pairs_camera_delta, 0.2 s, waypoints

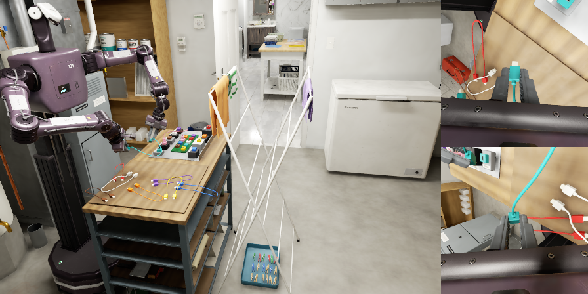R -481 4 1614, 9 38 92, 7 92 -39, 15. L -381 -47 1737, -35 90 27, 90 25 34, 15. Base. Camera 848, -4 -90 -43

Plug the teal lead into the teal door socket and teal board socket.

R: position x=+16 y=-9 z=+6 rotation rx=-2.6 ry=-2.7 rz=-14.1 grip=-15 | L: position x=+30 y=-8 z=-6 rotation rx=-9.7 ry=+4.7 rz=+0.5 grip=-14 | base forward=+0 left=+0 turn_left=+0.0
